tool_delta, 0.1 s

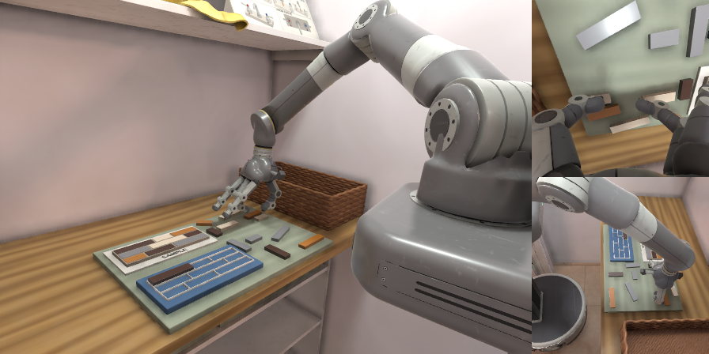R -11 381 978, -7 100 -6, -79 -10 -60, 48, tips 0 -37 158, 30 124 157, 0 34 160, -30 124 157. Base. Camera 441, 2 27 96, 100 -6 0

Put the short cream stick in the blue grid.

R485470501501501486501t500500500i500500500m500501500r500500500 B500500500
